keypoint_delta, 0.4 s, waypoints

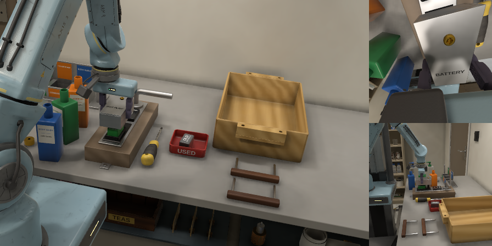R -159 512 958, 0 100 -1, 98 0 -19, 55. Camera 632, 4 49 87, 100 -9 0

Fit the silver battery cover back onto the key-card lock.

R501516501509500498490500501
